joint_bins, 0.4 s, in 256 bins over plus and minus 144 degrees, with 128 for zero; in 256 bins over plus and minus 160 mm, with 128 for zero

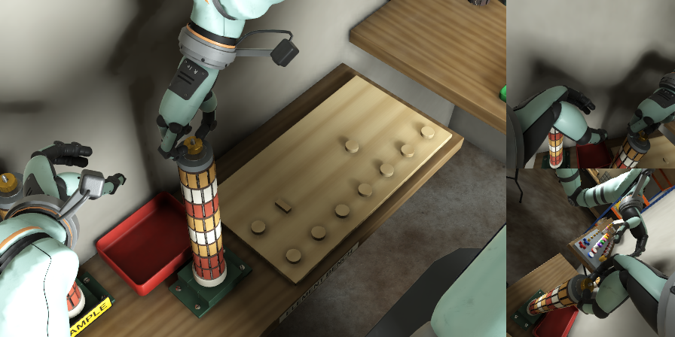R joints 94 36 -72 90 124 -66 -5, 456 65 325, 0 -1 -100, -3 100 -1, 8, tips 14 24 90, 15 53 91, 6 36 56. L joints 27 45 4 127 91 -86 91, 469 180 381, 8 -81 -57, -100 -9 -1, 40, tips 13 -13 104, 18 -65 105, 4 -66 105. Torso joints 266. Base. Camera 32 378 949, 44 -43 -79, -72 -70 -2

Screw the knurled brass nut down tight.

138 130 116 141 99 132 189 0 128 128 128 128 128 128 128 129 127 128 128 128 128 128 128 128 127 128 128 128 128 128 128 128 128 128 129 128 128 128
